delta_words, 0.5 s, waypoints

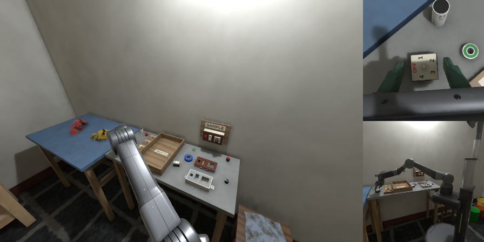R -475 667 861, -25 85 46, 88 0 48, 63. Base. Camera 720, 0 47 88, 100 0 0

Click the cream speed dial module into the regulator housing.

R down 15 away 1 tipaway 0 close 31 B500500500
